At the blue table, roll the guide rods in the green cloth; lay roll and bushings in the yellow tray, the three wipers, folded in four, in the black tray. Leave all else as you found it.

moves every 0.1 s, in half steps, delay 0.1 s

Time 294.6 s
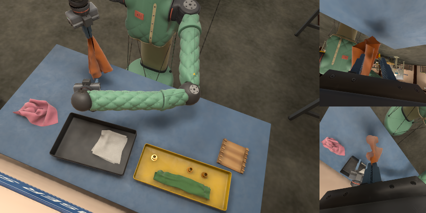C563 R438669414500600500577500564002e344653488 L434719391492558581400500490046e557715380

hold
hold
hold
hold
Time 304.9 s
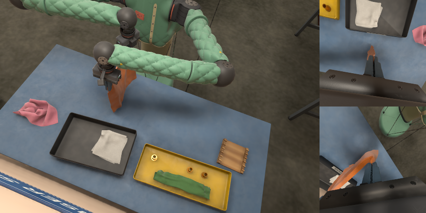C563 R477711431500600500569500572002e357662467 L457711374495599487406499533002e584676385

R472530514 L472528514
R472530514 L472528514
R470526514 L470526514
R470526514 L470526514
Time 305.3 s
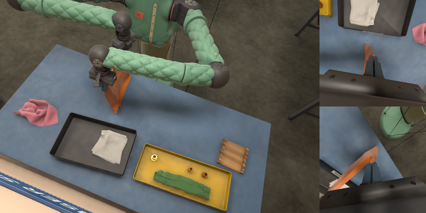C563 R471718433500600500569500572002e352667470 L451718377495599487406500533002e579679383

R472526514e470526524 L470526514
R472526514e472526524 L472526514
R472524514e472526524 L472526514
R470526514 L470526514
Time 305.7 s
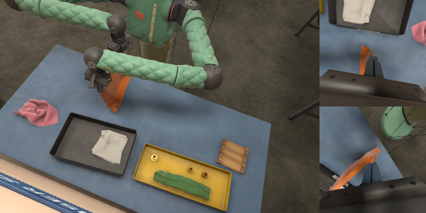C563 R465724436500600500569500572002e346671475 L445724379495599487406500533002e573681382

R472526514 L470526512
R472526512 L470524512e462512498
R470526512 L472524514
R470526514 L472524514
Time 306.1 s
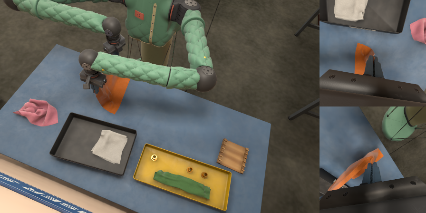C563 R458730438500600500569500572002e341676480 L438730381495599487406500533002e566683381

R472526514 L472526514
R472524514e476524530 L472524514
R472524514e476522532 L470524514
R474522512 L472522512
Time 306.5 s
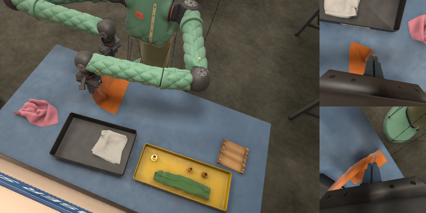C563 R451736440500600500569500572002e335681487 L431736384495599487406500533002e559686381

R476518512 L476518512
R480516510 L480516510
R486512508 L486512508
R492506506 L492506506
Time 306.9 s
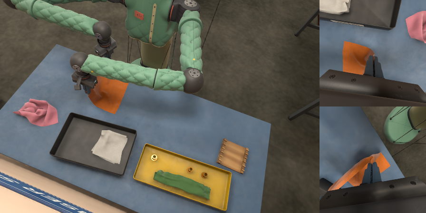C563 R445741442500600500569500572002e331684493 L425741386495599487406500533002e553688381

R496502504 L496502504
hold
hold
L502498502
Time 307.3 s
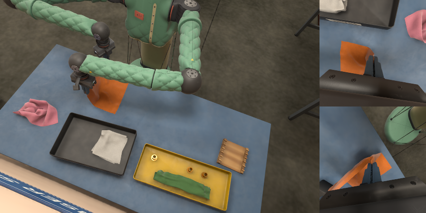C563 R443743443500600500569500572002e330685495 L423743386495599487406500533002e552689381

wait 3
R504496500 L504496500
R506496500 L506496498
R506498500
hold
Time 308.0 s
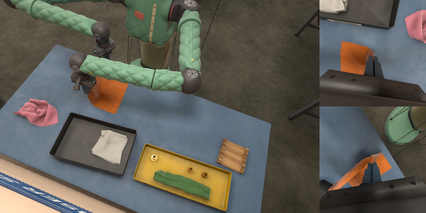C563 R444742443500600500569500572002e330685494 L424742386495599487406500533002e552689381

hold
hold
R506500502500502502500 L506500502
R510504500500504504500 L512504500502500504500
R516512498502506508500 L518512496502498508500
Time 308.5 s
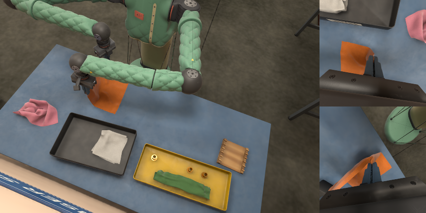C563 R444743443499600500570500572002e330685494 L424743386495599487406499533002e552689381

R520518496504506512500 L524518494504496510500
R522522494504504514500 L526520492504496512500
R522520494504502514500e533494448 L528518492504498514500e544530499
R524518496504500514500 L528516494506498514500
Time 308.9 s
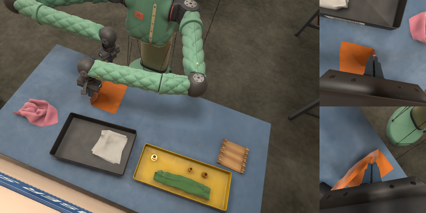C563 R448748442491600503572505569002e335685485 L429747385487599489405491531002e560694380

R524516496504500516500 L528514494506498514500
R524516496504498514500 L528516494504498514500
R524516494504498514500 L528516490504498514500
R524516494504498514500 L526516492504498514500
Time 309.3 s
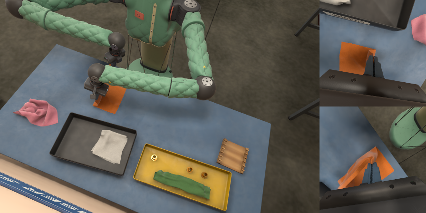C563 R453752440480598506571510570002e344682474 L434751383477597492406481529002e571700380

R524518496504498514500 L526518492506498514500
R524518496504498514500 L528516494506498516500
R524518496504498514500 L526518494504498514500
R522518496504498514500 L526516492504498514500
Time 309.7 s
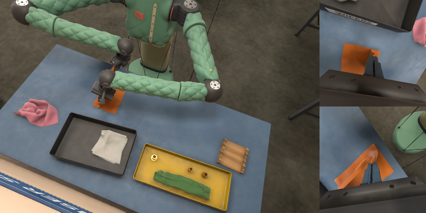C563 R458756439470595508569516571002e353682463 L440756381467594495409469527002e583707381

R520518496504498514500e545498459 L524518494504498514500
R522518496504498512500e553478461 L524518494504498514500
R522518496504498512500e552460465 L524518494504498512500
R520518496504498512500e552478465 L524518494504498512500
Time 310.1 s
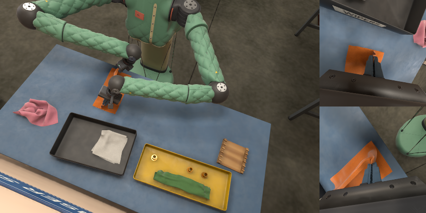C563 R462761438460591511566520573002e364679454 L446760379458591497412460524002e593713383

R518518496504498512500e548502465 L522520496504498514500
R518522496504498512500e546508465 L520522494504500514500
R518522496502500512500e548488469 L520522494504500512500
R516518496502500510500e552480473 L518520496502500512500
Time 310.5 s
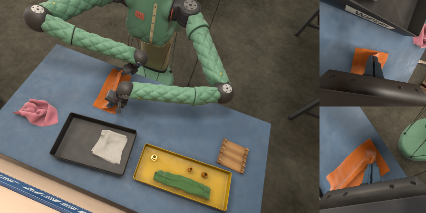C563 R467765436452587513563524574002e375675447 L451765378449586499416451523002e603719386

R516516498502500510500e548482475 L516518498502498512500
R512514500502500508500e538496478 L512516498502500510500
R508512500502500506500 L510512498502500506500
R504508500 L506508498502500504500
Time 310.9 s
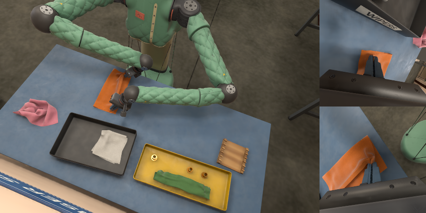C563 R470769435446583514561527574002e386671442 L454769377443582501420444521002e610724389

R502502502500500502500 L502502500
L500498502500500502500
R500498502
hold
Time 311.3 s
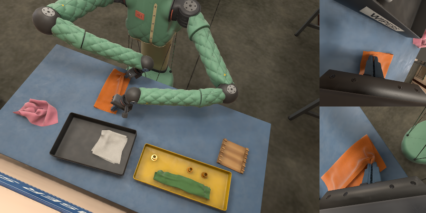C563 R470770435445582514560528575002e388671441 L455770376442581501421443521002e612726390

hold
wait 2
L498498504
R496498504 L496498504
hold
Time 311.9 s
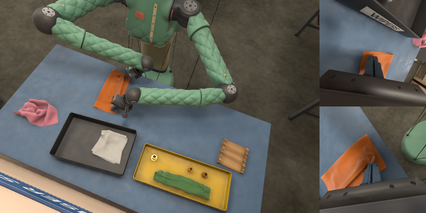C563 R470770435445582514561528575002e388672440 L455770377442581501421443521002e612726391

hold
hold
R500498504500500500524 L498496502500500500514
hold
hold
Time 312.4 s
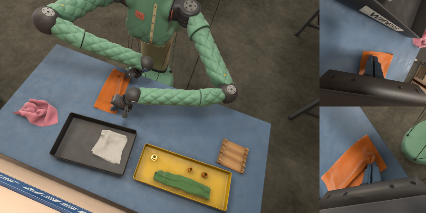C563 R470770435445582514561528575006e387672441 L455770377442581501421443521006e612726390

R500496502
L500498504
hold
hold
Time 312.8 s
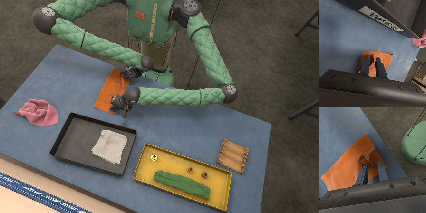C563 R470770435445582514561528575026e388672441 L454770377441581501421443521016e612726390

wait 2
R502496502 L502494502
R506492502 L506490500
R514486502 L512486498
R520480500 L518482496
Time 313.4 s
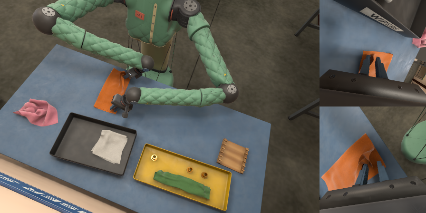C563 R471769435445582514561528575026e388671440 L456770376441581501421443521016e612725391

R524476500 L524478494e516486504
R528470500e526480492 L530474492e522486504
R532464500e540452497 L532470492
R526460498498502496500e534444504 L534468494500498498500
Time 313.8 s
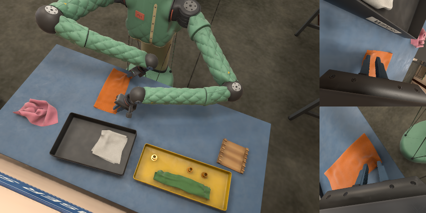C563 R477764435445582514560528575026e393668439 L461765375441581501421443521016e617722392

R508458500494508490500e492458520 L534466496502496492500
R490456502490512486500 L532462500506492486500
R476460504490516484500 L526462504508488480500
R470462504490516482500 L524462510510486476500
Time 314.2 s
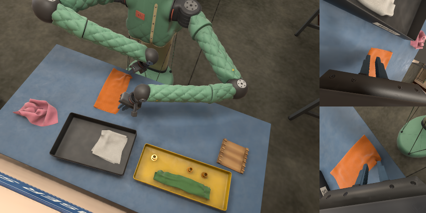C563 R478756435452587513567527569026e392657444 L469758374447585501416447515016e621718394

R470462504488516482500 L524462510512484474500
R472462504488516482500 L526462510512484474500
R474462502490516482500 L524462512512484474500
R474464502490514484500 L522464512512484476500
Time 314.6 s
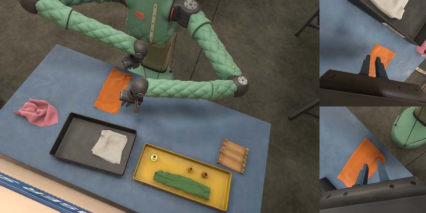C563 R472748435466593511578522558026e377655453 L474751375463593504407463501016e619710392

R476472502492512486500e444524535 L516470510510488480500
R482476502494510490500e454526525 L514478508508490484500
R488486504496506494500 L508484506504494488500
R494490504496504496500 L506490506502496494500
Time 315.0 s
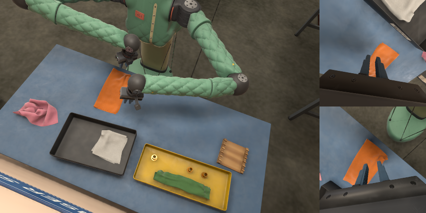C563 R467743434475597509585517551026e365657462 L478745377475597508403476490016e616704391

L502494504
R500496502500500500500 L500496502500500498500
L498496502
hold
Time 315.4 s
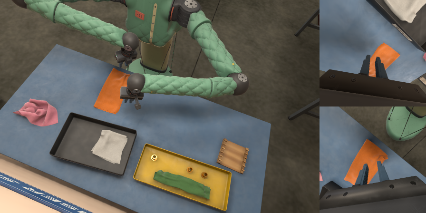C563 R467742435476597508585516550026e363657464 L478745377477597508403478489016e615703390

R496498502500504500520 L498496504500500500530
R494498502498510500500 L500498506500496500500
R492496502494522500500 L500498506500492500500
R488496504490540498500 L502500508502486498500e494500498
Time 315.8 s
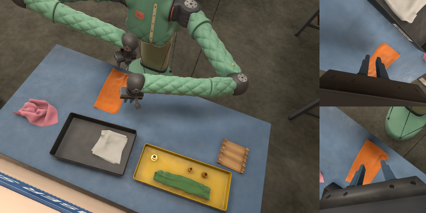C563 R466742434477597509588517545046e362657464 L478745378477597508403478487031e615703390

R482494504490554498500 L502500512502482496500e494496498
R480494502490558498500e482496524 L502500512502482496500e494498498
R482494502488558498500e482494524 L504502512502482496500
R482492502488558500500e482492524 L506500512502480496500
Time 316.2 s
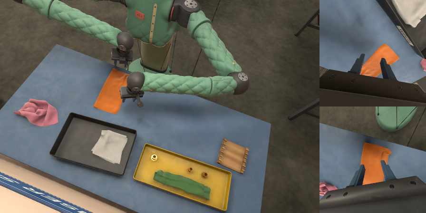C563 R463742434482598509598518507046e359656469 L479746379478597507405481475046e615701390

R480496502488558500500e480498524 L504500514502480496500
R480496500488558498500e480496526 L504500512502480496500
R480494500488560498500 L502500512502480496500
R480496502490558498500 L504502512502480496500
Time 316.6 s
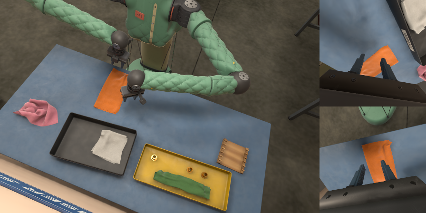C563 R459741434486599508591515463046e355653475 L480746382480598505410484460046e616701391

R480496502490558500500 L504502512502482496500
R480496500492558500500e488494520 L504500512502482496500
R480496500492558498500e490492522 L504500512502480496500
R482498500492560498500 L504500512502480496500
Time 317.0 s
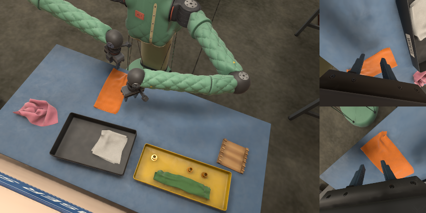C563 R455741433490599506567511426046e351650480 L481747384482598504416487448046e616700391

R480498500492560500500 L504500512502480496500
R478500498492560500500 L504500512502480496500
R480500498494558498500e488498518 L504502514502482496500
R480500500494558498500e490496518 L504502514502482496500
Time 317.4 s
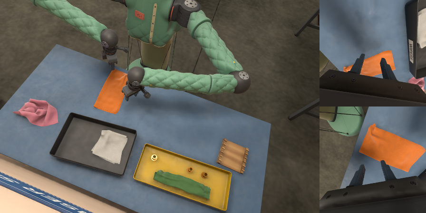C563 R450741433493600504528506404046e348649486 L482748386484599503424490435046e616700391

R480498500494558498500e490498518 L504500512502480496500
R480500498496560498500e490500516 L504500512502480496500
R480502498496560498500e492500516 L502500512502480496500
R480502498496558498500e492500516 L502502512502482496500
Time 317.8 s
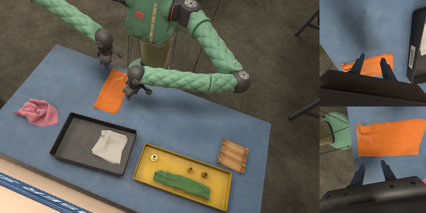C563 R446742432497600504484503401046e346647491 L483749388487599503434493425046e616699391

R480500498496558498500e492500514 L504502512502482496500
R480500498496560498500e492500514 L506500514502480496500
R482502498496556498500e494500512 L504500514502482496500
R486500500496542500500 L502500510502486496500
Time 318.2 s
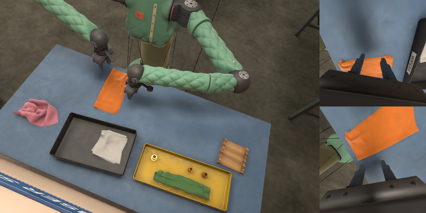C563 R442742431500600502444501417046e344645496 L484749390489599503445496416046e616698391

R490498500498528500500 L502498506502490498500
R496498500498514500500 L502498504
hold
hold
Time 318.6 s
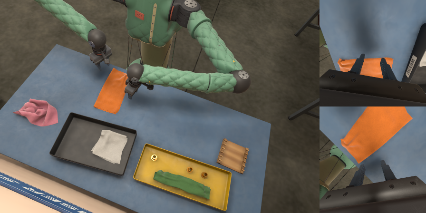C563 R440743430500600500430500429046e343644498 L484750391490599503450498413046e615698391

R498500502500510500500 L498500504500498498500
R496502500500524500500 L496502508500496498500
R494504498500538500500 L494506512500494498500
R494506496500548500500e506494492 L494508514500494500500
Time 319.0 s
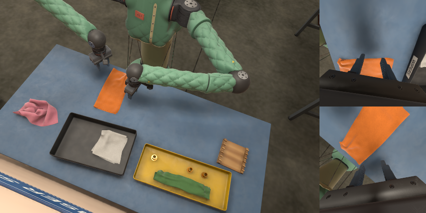C563 R440743430500600500422500438046e343644498 L484751392491600503452499412046e614699390

R492508494500554500500 L494508514500494500500
R492508494500554500500 L494508514500492498500e486498494
R492508496500554500500 L492510514500492498500e484498494
R492508496498554500500e510492490 L492510516500492498500e482506494
